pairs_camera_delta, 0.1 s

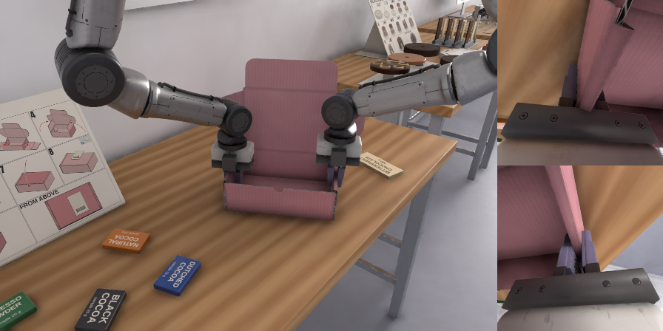R 202 31 920, 1 88 47, 98 8 -17, 9. L -36 40 984, 2 87 49, 98 8 -17, 12. Base. Camera 1351, -1 -87 -49

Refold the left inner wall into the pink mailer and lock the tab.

R: position x=+1 y=+3 z=+4 rotation rx=-0.3 ry=+0.1 rz=+0.0 grip=-9 | L: position x=+0 y=+10 z=+6 grip=-12 | base forward=+0 left=+0 turn_left=+0.0
